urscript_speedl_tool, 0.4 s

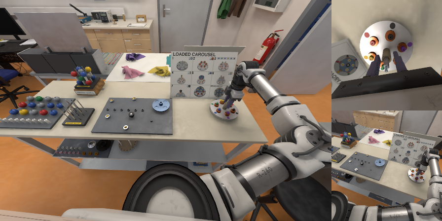R 370 475 471, 0 100 0, -11 0 -99, 37. Base. Camera 544, 0 75 66, 100 0 0

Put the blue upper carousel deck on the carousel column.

speedl(in_tool([-0.002, 0.000, -0.105, 0.00, 0.00, 0.00]), a=5)
rq_move(170)
set_base([0.000, 0.000, 0.000])
